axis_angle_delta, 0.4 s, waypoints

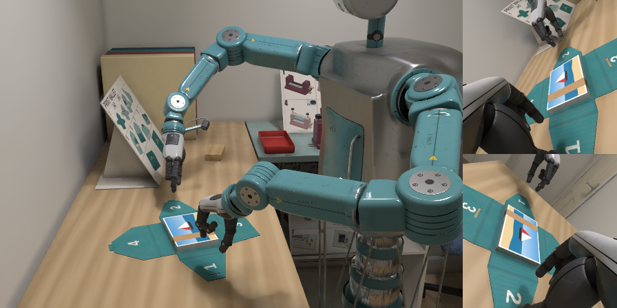R 531 -171 67, 3 10 -99, 32 94 11, 28, tips 15 17 125, 15 76 125, 7 44 75. L 500 160 75, 10 -17 -98, -50 84 -20, 27, tips 15 -18 124, 15 -76 125, 6 -43 74. Base. Camera 685 1042 590, -23 -91 -34, -97 25 0

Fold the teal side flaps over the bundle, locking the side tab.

right position: 0.2 -2.2 -2.9; rotation: 0.94 -0.35 0.01 7.6; gripper: 2.8; thumb: 0.0 0.1 0.0; index: 0.1 0.0 0.0; middle: 0.0 0.0 0.0
left position: -0.1 2.0 -3.0; rotation: -0.83 -0.55 0.05 7.9; gripper: 2.7; thumb: 0.0 -0.1 0.0; index: 0.0 0.0 0.0; middle: 0.0 0.0 0.0
base: 0.0 0.0 0.0
